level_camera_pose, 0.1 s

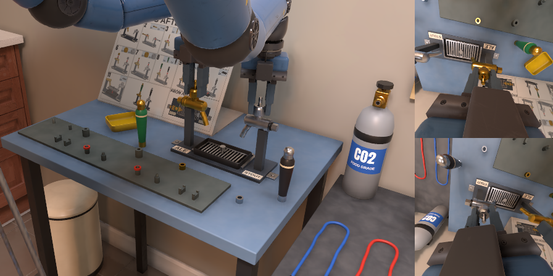R 130 360 848, 0 100 0, -99 0 10, 26. L -13 359 939, 0 100 0, -85 0 53, 26. Base. Camera 1360, 2 46 89, 100 -4 0
R532590462500600500401500510026 L497590485500600500415500553026 B500500500

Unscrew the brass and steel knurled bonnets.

R533590462500600500400500499000 L497590485500600500410500544001
